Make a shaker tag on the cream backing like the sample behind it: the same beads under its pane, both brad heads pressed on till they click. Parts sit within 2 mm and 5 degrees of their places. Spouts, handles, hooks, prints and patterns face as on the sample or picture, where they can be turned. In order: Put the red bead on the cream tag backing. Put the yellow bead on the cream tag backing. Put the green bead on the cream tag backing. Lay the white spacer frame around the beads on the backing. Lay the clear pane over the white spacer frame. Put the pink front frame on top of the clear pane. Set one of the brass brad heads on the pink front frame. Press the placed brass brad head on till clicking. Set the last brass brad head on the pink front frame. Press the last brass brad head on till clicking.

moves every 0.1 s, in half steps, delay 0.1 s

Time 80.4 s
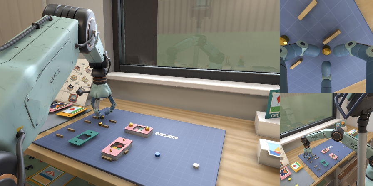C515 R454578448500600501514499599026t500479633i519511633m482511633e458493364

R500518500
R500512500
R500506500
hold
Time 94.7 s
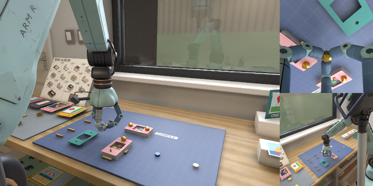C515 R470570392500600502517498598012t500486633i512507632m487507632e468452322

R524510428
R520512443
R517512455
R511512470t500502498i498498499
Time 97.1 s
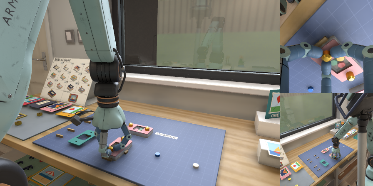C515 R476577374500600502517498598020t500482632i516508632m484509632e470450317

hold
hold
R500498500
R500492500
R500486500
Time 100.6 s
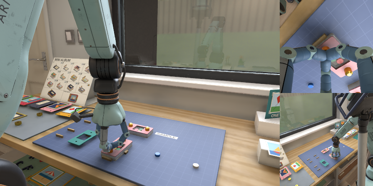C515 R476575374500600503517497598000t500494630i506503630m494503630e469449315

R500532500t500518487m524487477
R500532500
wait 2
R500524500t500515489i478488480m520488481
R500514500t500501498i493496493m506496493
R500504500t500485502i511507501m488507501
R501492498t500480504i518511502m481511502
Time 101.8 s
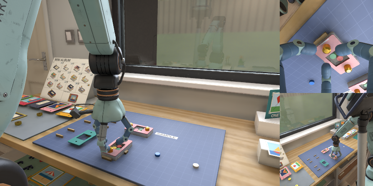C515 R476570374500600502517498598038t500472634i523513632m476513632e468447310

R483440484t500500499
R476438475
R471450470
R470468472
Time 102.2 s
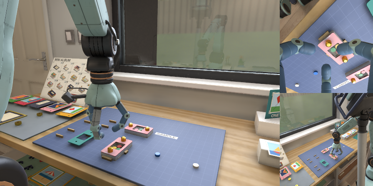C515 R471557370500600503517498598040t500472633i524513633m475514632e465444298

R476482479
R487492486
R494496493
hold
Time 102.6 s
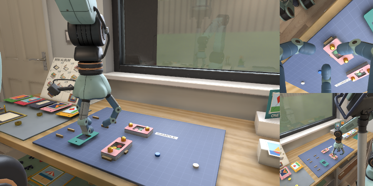C515 R467554365500600502517498598040t500472633i524514633m475514632e465443293

hold
hold
hold
hold
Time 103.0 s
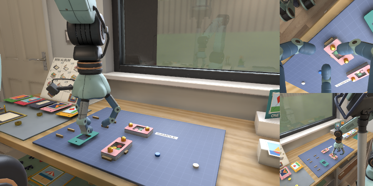C515 R467554365499600502517498598040t500472633i524514633m475514632e465443293

hold
hold
hold
hold
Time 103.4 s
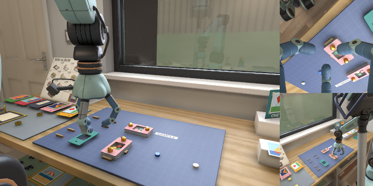C515 R467554365499600502517498598040t500472633i524514633m475514632e465443293

done
